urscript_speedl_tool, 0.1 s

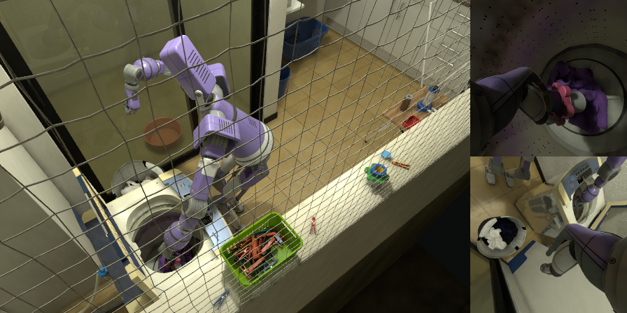R -597 1218 1270, -68 73 5, 47 50 -73, 11, tips 15 28 124, 15 65 126, 6 43 74, -10 40 66. L -390 1749 674, -27 92 -29, -9 -33 -94, 32, tips 16 -15 124, 16 -79 125, 6 -45 63, -10 -43 56. Base. Camera 2300, -2 79 62, 100 2 0

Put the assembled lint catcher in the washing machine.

speedl(in_tool([0.000, 0.000, 0.000, 0.00, 0.00, 0.00]), a=5) # right
rq_move(225) # right
set_thumb([0.000, 0.000, 0.000]) # right
set_index([0.000, 0.000, 0.000]) # right
set_middle([0.000, 0.000, 0.000]) # right
set_ring([0.000, 0.000, 0.000]) # right
speedl(in_tool([0.010, -0.016, 0.039, 0.00, 0.00, 0.00]), a=5) # left
rq_move(212) # left
set_thumb([0.000, 0.000, 0.000]) # left
set_index([0.000, 0.000, 0.000]) # left
set_middle([0.000, 0.000, 0.000]) # left
set_ring([0.000, 0.000, 0.000]) # left
set_base([0.000, 0.000, 0.00])
